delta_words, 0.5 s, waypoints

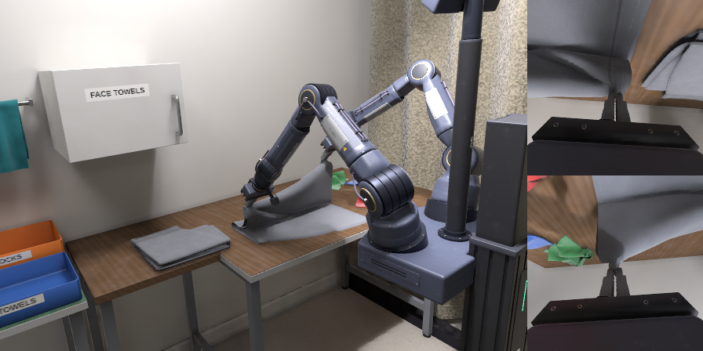R 241 433 1701, -39 74 55, -82 0 -57, 4. L -86 541 1464, -38 75 54, -82 0 -57, 3. Base. Camera 665, -2 28 96, 100 6 0

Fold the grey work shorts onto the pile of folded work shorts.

R right 27 down 43 near 42 tipaway 0 close 1 L right 9 down 19 near 16 tipaway 0 open 1 B500500500
